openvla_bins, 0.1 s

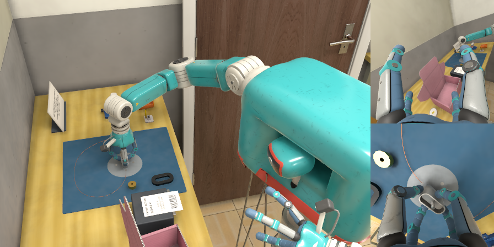R -213 117 1390, -1 78 63, -23 -61 76, 50, tips 0 -31 122, 16 0 123, 0 32 123, -15 0 123. L 134 192 744, -86 -27 44, 44 -82 36, 126, tips 0 73 123, 73 0 123, 0 -73 123, -73 0 123. Base. Camera 996, 0 -78 -62

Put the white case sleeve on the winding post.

128 130 130 128 128 128 70 128 128 128 128 128 128 128 128 128 128 128 128 128 128 128 128 128 128 255 128 128 128 128 128 128 128 128 128 128 128 128 128 128 128
